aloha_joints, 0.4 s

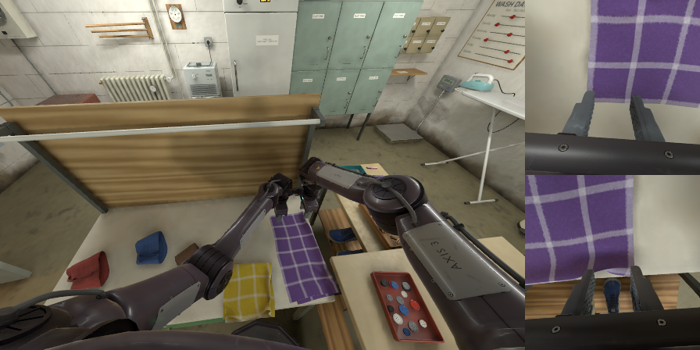R joints 81 0 -129 37 -57 24 31, 613 -110 862, 0 0 -100, 96 27 0, 40. L joints 33 -12 -19 53 -10 -88 -42, 577 8 862, 0 0 -100, -96 -27 0, 40. Torso joints 837. Base. Head 9 45. Camera 139 12 1550, 70 11 -71, 15 -99 0
[0.580, -0.213, -0.326, 0.931, -0.177, -1.543, -0.730, 0.37, 1.412, 0.002, -2.251, 0.645, -0.989, 0.411, 0.547, 0.37, 0.837, 0.000, 0.000, 0.000, 0.149, 0.779]

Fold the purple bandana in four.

[0.577, -0.210, -0.325, 0.929, -0.178, -1.538, -0.731, 0.37, 1.406, -0.004, -2.251, 0.639, -0.987, 0.411, 0.549, 0.37, 0.837, 0.000, 0.000, 0.000, 0.149, 0.779]
